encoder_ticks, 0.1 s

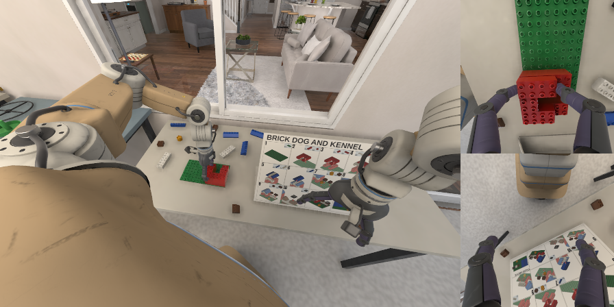R joints 115 -3 -106 95 -71 22 99, 344 -40 244, 0 0 -100, 0 100 0, 126, tips 0 -74 146, 0 74 147. L joints 86 61 -112 109 -66 -11 -13, 316 395 68, 0 0 -100, 86 52 1, 56, tips 0 36 145, 0 -37 146. Torso joints 493. Base. Head 42 48. Camera 80 55 641, 49 44 -75, 67 -74 0
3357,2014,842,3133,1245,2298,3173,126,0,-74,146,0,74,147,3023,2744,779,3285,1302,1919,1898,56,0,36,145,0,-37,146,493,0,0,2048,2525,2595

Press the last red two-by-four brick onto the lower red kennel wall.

3357,2012,841,3130,1245,2300,3171,126,0,-74,146,0,74,147,3008,2739,775,3272,1318,1914,1888,42,0,4,135,0,11,127,493,0,0,2048,2523,2595
